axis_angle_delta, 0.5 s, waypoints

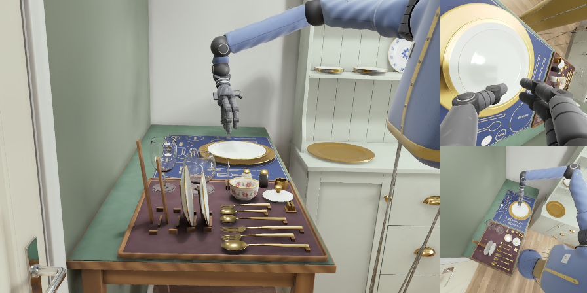R 686 -493 120, -26 54 -80, -34 73 59, 23, tips 0 -24 177, 15 22 178, -15 22 178. Base. Camera 474 1110 510, 15 -95 -28, -99 -16 3

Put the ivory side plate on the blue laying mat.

position: 0.9 19.4 3.0; rotation: -0.36 -0.28 0.89 25.8; gripper: 2.3; thumb: 0.0 0.0 0.0; index: 0.0 0.0 0.0; middle: 0.0 0.0 0.0
base: 0.0 0.0 0.0
